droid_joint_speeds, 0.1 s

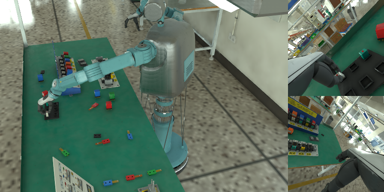R joints 62 74 -36 131 67 -87 49, 441 -320 1076, 0 0 -100, 100 0 0, 96, tips 15 -11 123, 21 104 124, 4 105 125. L joints 89 62 -119 65 60 -35 73, 550 581 830, 0 0 -100, -75 -66 0, 8, tips 15 -35 124, 22 -56 125, 4 -58 125. Torso joints 309. Base. Camera -593 1570 1993, 35 -73 -59, -89 -45 3

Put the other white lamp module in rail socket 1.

[-0.01, 0.02, 0.01, 0.01, 0.01, 0.01, 0.00, 0.00, 0.000, 0.000, 0.000, 0.000, 0.000, 0.000, 0.000, 0.000, 0.000, 0.26, 0.21, 0.06, 0.42, -0.17, -0.35, 0.03, 1.00, 0.000, 0.000, 0.000, 0.000, 0.000, 0.000, 0.000, 0.000, 0.000, 0.000, 0.000, 0.000, 0.00]
